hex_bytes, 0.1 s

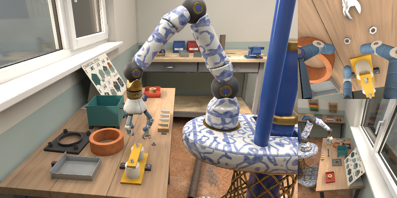R -64 454 821, 0 100 -1, 58 -1 -82, 53, tips 0 -34 136, 30 17 135, -30 17 136. Base. Camera 523, -1 36 93, 100 2 0

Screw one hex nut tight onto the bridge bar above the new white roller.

7FF7F18827FE7F47E9A15800800800800800800800800800800800800
